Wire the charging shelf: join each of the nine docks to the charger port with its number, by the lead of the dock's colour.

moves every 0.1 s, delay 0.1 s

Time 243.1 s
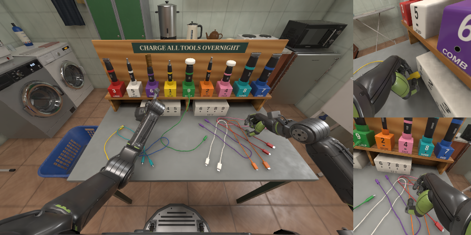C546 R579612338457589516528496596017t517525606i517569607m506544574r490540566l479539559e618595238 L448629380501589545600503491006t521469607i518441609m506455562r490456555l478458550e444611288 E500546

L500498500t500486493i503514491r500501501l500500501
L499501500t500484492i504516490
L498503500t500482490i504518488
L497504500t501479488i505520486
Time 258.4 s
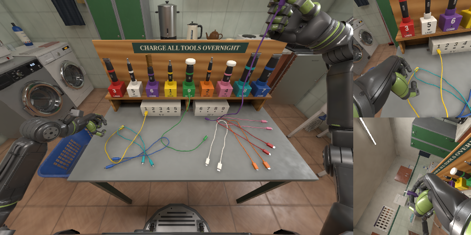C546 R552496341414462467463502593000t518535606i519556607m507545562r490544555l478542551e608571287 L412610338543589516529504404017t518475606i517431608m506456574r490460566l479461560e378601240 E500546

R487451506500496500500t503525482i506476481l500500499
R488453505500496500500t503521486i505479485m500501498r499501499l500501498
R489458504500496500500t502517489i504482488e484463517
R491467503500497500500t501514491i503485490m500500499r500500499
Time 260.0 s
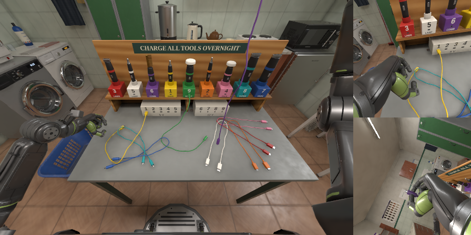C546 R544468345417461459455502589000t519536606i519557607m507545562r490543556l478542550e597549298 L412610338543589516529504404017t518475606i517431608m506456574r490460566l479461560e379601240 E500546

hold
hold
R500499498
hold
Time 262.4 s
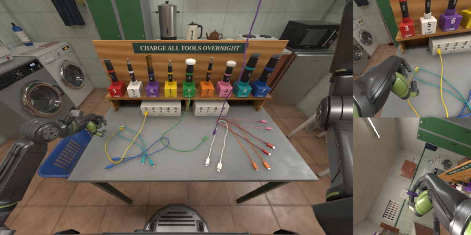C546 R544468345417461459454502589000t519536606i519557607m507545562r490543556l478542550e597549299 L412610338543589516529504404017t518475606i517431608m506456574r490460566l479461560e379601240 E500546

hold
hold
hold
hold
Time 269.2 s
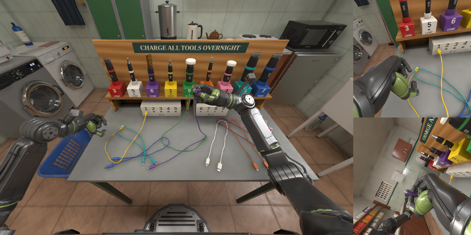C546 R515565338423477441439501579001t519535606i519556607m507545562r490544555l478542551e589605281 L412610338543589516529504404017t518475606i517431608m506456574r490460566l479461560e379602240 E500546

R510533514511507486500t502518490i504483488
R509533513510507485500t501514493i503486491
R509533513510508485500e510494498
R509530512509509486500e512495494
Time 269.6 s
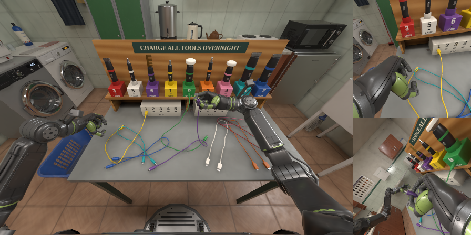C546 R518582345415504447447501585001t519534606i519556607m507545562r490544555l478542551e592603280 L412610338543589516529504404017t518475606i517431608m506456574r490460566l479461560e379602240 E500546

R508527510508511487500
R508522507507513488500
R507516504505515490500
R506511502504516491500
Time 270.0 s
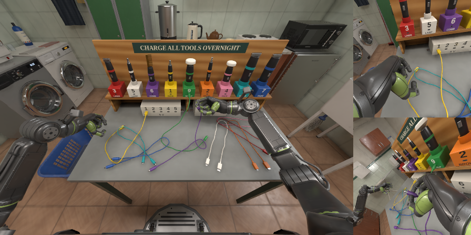C546 R522594350410526465463499593001t519534606i519556607m507545562r490544555l478542551e598603274 L412610338543589516529504404017t518475606i517431608m506456574r490460566l479461560e379602240 E500546

R505508500503517492500
R505507500502517493500
R505506500501517494500
R504506499501517493500
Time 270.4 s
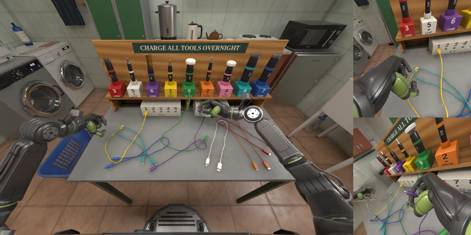C546 R524599352408538489488499599001t519534606i519556607m507545562r490544555l478542551e606600267 L412610338543589516529504404017t518475606i517431608m506456574r490460566l479461560e379602241 E500546

R504506499501517493500
R503506499500517493500
R503506500499518493500
R504506501499518493500
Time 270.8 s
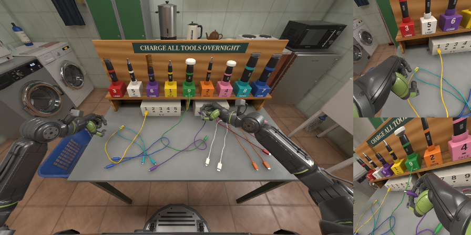C546 R525603353413548513513498599001t519534606i519556607m507545562r490544555l478542551e607601263 L412610339543589516529504404017t518475606i517431608m506456574r490460566l479461560e379602241 E500546

R504506502499518493500t502517491i504484489
R504506502498518493500t502518490i504483488
R504506501498518493500t502517491i504484489
R504506501497518493500t502520488i504481486
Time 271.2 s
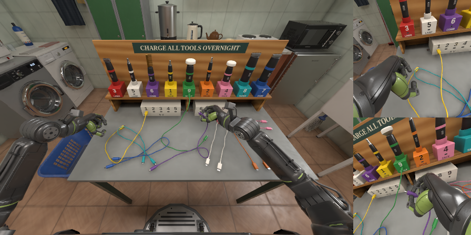C546 R527606354425557533539498592001t519535606i519556607m507545562r490544555l478542551e599610262 L412610338543589516529504404017t518475606i517431608m506456574r490460566l479461560e379602241 E500546

R503506502497518493500t503523486i505479484
R503506502496517494500t503526483i506477481
R503507502496517494500t504528480i506475478
R503507502495518494500t503525484i506477481
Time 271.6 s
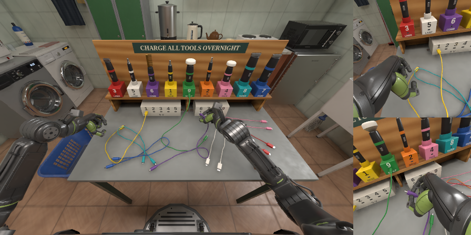C546 R529610356442566548562497578000t519535606i519556607m507545562r490544555l478542551e588616266 L412610338543589516529504404017t518475606i517431608m506456574r490460566l479461560e379602241 E500546

R502507502495518494500t504527481i507475478e475505516
R502506502495517495500t504528479i507474476
R503506502494517495500t503526482i506476479
R503507503494517496500t502522486i505478483m500501498r499501499l500501499
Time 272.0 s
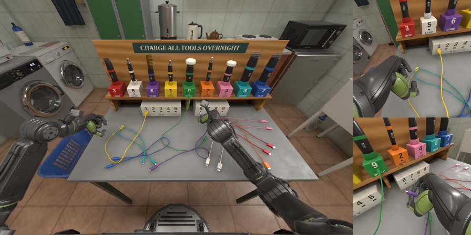C546 R531613357462574556580497559000t519536606i519556607m507545562r490544555l478542551e576618273 L412610338543589516529504404017t518475606i517431608m506456574r490460566l479461560e379602241 E500546

R503508503494517496500t502518490i504481487r499501498
R503507503493517496500t501514493i503485490
R503507503493517497500t501512493i503486490m500500501r500499500
R504506503493517498500t501513493
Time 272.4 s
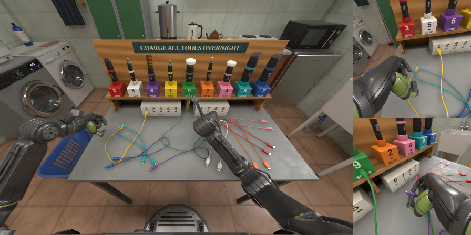C546 R533617359481581556593496537001t519535606i519556607m507546561r489544554l478543550e565617279 L412610338543589516529504404017t518475606i517431608m506456574r490460566l479461560e379602241 E500546

R504506503493518498500r500500501l501499501
R504509506493518498500
R504512510493516499500e467496508
R503517517494513500500e468496506
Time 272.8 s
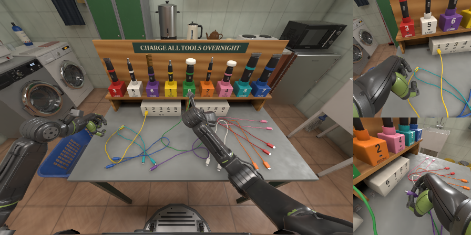C546 R535621361498587549599496511001t519534606i519556607m507546562r490544555l478542550e553615284 L413610338543589516529504404017t518475606i517431608m506456574r490460566l479461560e379602241 E500546

R501523523496509500500t501515492i503485490m500499501e478492509
R501521523e491489511 L501498499
R501516518500502500500t502518490i504483488e501490511
R502509510t503521487i505480484e503493508
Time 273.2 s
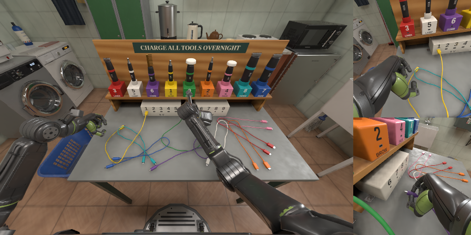C546 R536631370504590544600496500001t518535606i519556607m507545563r490544555l478542551e548611288 L413610338543589516529504404017t518475606i517431608m506456574r490460566l479461560e379602240 E500546

Rt503522487
Rt502518490i504483487m500501499l500501499
Rt501513494i503486491
hold
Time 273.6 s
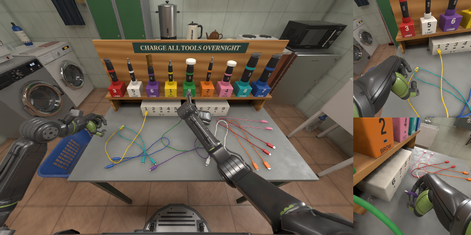C546 R536632372504589545600496499001t519535606i519556607m507545562r490544555l478542550e548611289 L413610338543589517529504404017t518475606i517431608m506456574r490460566l479461560e379602240 E500546

Rl501500501
hold
R501499500
R502500507499500500500t501512494i502488492m500499501
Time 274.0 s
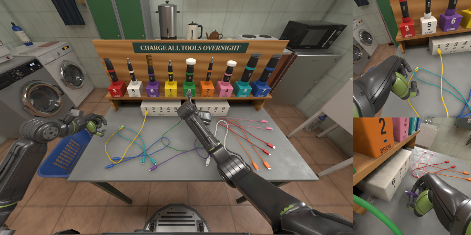C546 R536632372504589545600496499001t519534606i519556607m507546562r490544555l478542551e548611289 L413610338543589516529504404017t518475606i517431608m506456574r490460566l479461560e379602240 E500546

R503501515t501511494
R503502517498500500500t501511495i502489493e498486513
R503502515t501510495e501484515
R503500511e500488511
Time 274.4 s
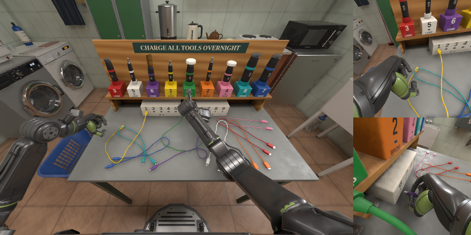C546 R537633379504591542600496499001t518534606i519556607m507545563r490544555l478542551e547605294 L413610338543589516529504404017t518475606i517431608m506456574r490460566l479461560e379602240 E500546

R502499507500500500500i502490493e498493506
R500498503
R499496501i502490494
R500499501t501512494i501488492
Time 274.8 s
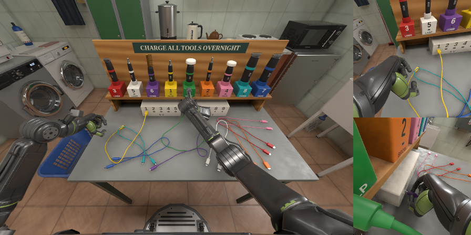C546 R537633381505591542600495499001t519534606i520556607m507545563r490544555l478542551e547603296 L413610338543589517529504404017t518475606i517431608m506456574r490460566l479461560e379602240 E500546

R501501501t502514493i502486491
R501500502t502516491i503484489
R499498503t502518490i502483488e500495504
Rt503520488i504481486e501495504
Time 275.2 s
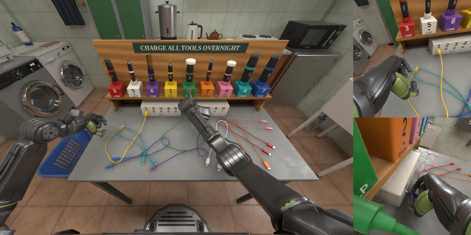C546 R537634382505591542600495499001t518535606i519556607m507545563r490544555l478542551e547602296 L413610338543589516529504404017t518475606i517431608m506456574r490460566l479461560e379602241 E500546

Rt503521488
R500498501
hold
hold
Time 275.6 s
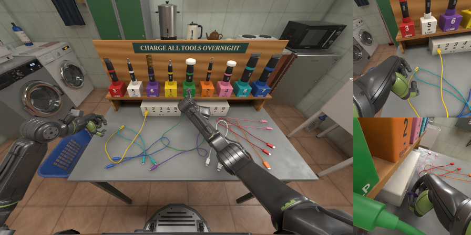C546 R537634382505591542600495499000t518535605i519556607m507545563r490544555l478542551e547602297 L413610338543589516529504404017t518475606i517431608m506456574r490460566l479461560e379602241 E500546

R499498502500503500500
R497497504501506500500t504523486i506478483e492489508
R497497506501506500500t504524485i506477482e492486509
R497496507502504500500e493487508
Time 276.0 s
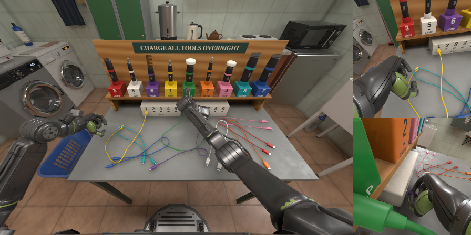C546 R537633382508590542600495492000t518536605i519556607m507545563r490544555l478542551e545599299 L412609339543589517529504404017t518475606i517431608m506456574r490460566l479461560e379602241 E500546

R499496509502500500500e499491506
R500498509501496500500e505495504
R500499510501498500500t504523484i505477483e500493505
R499500511502504501500e491487508
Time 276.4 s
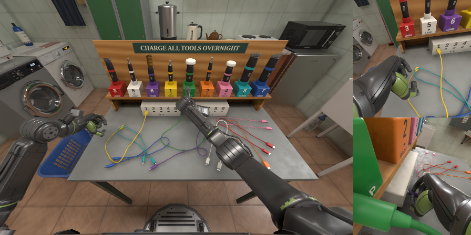C546 R537633384508590543600495492000t516536605i519557607m507545563r490544555l478542551e546598301 L412609339543589517529504404017t518475606i517431608m506456574r490460566l479461560e379602242 E500546

R497500511502507501500e485483510
R497499511501507501500e484481509
R498498510500501500500e494488506
R499498509500495500500e504496503
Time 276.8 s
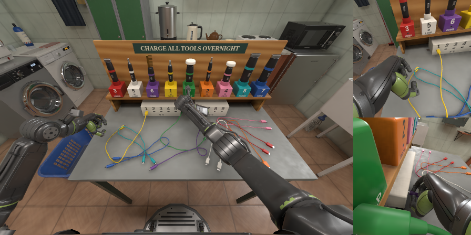C546 R537634385512589544598495483000t513538604i519557607m507545563r490544555l478542551e543594303 L412609339543589517529504404017t518475606i517431608m506456574r490460566l479461560e379602242 E500546

R499499509500494500500
hold
hold
hold
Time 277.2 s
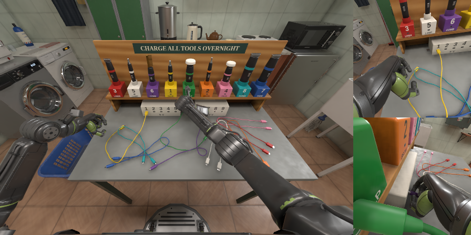C546 R537634385510589544599495487000t513537604i519557607m507545563r490544555l478542551e545594303 L412609339543589517529504404017t518475606i517431608m506456574r490460566l479461560e379602242 E500546

R499498506
R500498503500498501500
R501499501500496500500
R501498500500495500500
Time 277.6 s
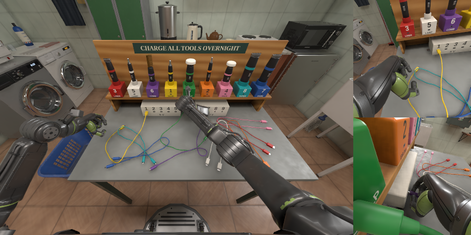C546 R537633384509589545599496489000t514537604i519557607m507545563r490544555l478542551e548596301 L412610339543589517529504404017t518475606i517431608m506456574r490460566l479461560e379602241 E500546

R501498499
R501499499
hold
hold
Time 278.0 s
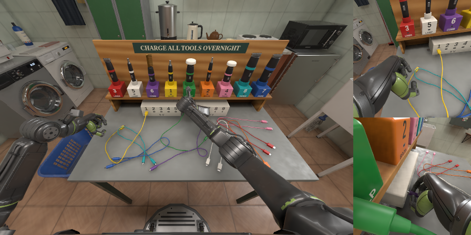C546 R537633383508589545600496491000t514537604i519557607m507545563r490544555l478542551e549597300 L413610338543589516529504404017t518475606i517431608m506456574r490460566l479461560e379602241 E500546

Rt503512493i502487492
Rt499500500i500499500
Rt500498500i500501500
Rt500495501i499503499
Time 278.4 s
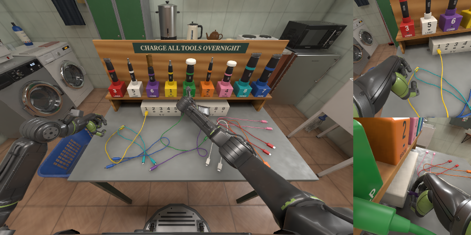C546 R537633383508589545600496492001t514536605i519559608m507545563r490544555l478542551e549597300 L413610338543589516529504404017t518475606i517431608m506456574r490460566l479461560e379602241 E500546

Rt501491501i499507499m500499503r500499502l500499501
Rt502491502i498508500m500499507r500497504l501497503
Rt503495501m500498507r501496505l501498506
Rt502499500i499502500m500500506r500499504l500499504
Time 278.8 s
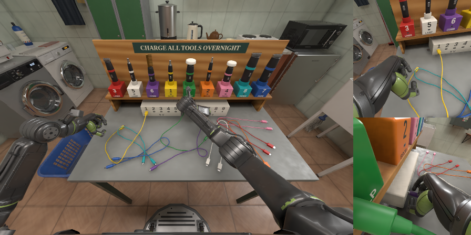C546 R537633383508589545600496492014t515526606i517567608m507543569r490541559l479540554e549597300 L413610338543589516529504404017t518475606i517431608m506456574r490460566l479461560e379602240 E500546

Rt502501500m500500505r500500503l500500502
Ri500499500m500501504r500500502l500500502
R501499499m499500503r500500502
Rm499501503r500500502
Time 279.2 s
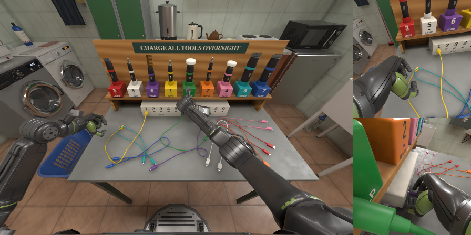C546 R537633383508589545600496492013t517527606i517566608m506543573r490540563l478540557e549597300 L413610338543589516529504404017t518475606i517431608m506456574r490460566l479461560e379602240 E500546

R501499495r500500502l500500502
R501498488m500501503r500500502
R501498485r500500502
R500498486m501500500
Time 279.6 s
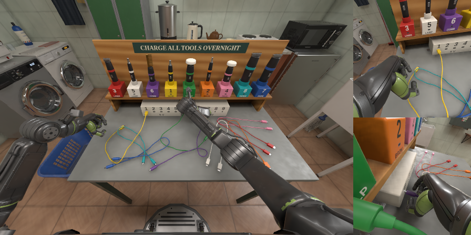C546 R537633379508589545600496492013t517528606i517566608m506544576r490541565l478540559e552600298 L413610338543589516529504404017t518475606i517431608m506456574r490460566l479461560e379602240 E500546

R501498490m500500499l501499501
hold
hold
R500499499t500505500i501495500
R500499499
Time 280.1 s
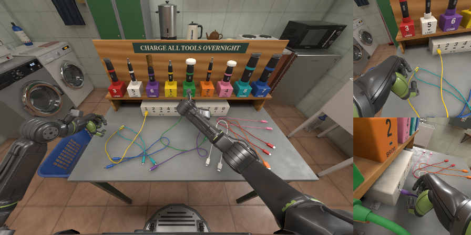C546 R537633377508589545600496492012t517528606i517566608m506544575r490541566l479539560e553601297 L413610338543589516529504404017t518475606i517431608m506456574r490460566l479461560e379602240 E500546

Ri500495500
Rt500502500i500495500
Ri500495500
Rt500502500i501495500
